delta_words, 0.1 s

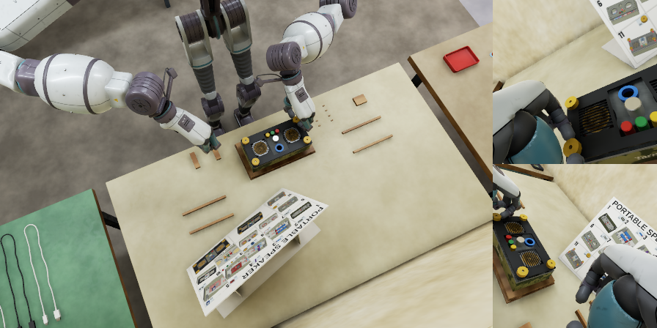R -153 992 395, 0 100 0, 85 0 -53, 15, tips 24 34 133, 26 83 135, 9 55 92. L 163 1112 522, 3 100 -1, -63 2 78, 11, tips 26 -36 132, 26 -79 135, 9 -55 90. Base. Camera 1185, -1 95 31, 100 1 0

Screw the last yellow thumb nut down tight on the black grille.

R right 0 close 1t500500500i501500500m500500500 L right 0 close 11t498495500i501506499m500500500 B500500500
